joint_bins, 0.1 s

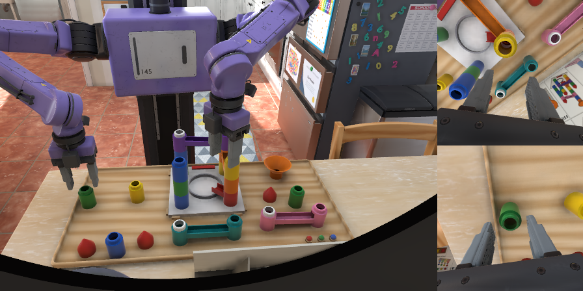R joints 122 58 46 120 74 81 -149, 433 -243 825, 0 0 -100, 0 100 0, 50. L joints 125 21 54 85 -28 -89 14, 543 101 942, 0 0 -100, 87 50 -1, 50. Torso joints 664. Base. Camera 1100 -37 1349, -81 18 -55, 20 98 2

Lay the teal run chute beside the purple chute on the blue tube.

128 128 128 128 128 128 128 135 117 120 130 115 122 130 110 101 128 128 128 128
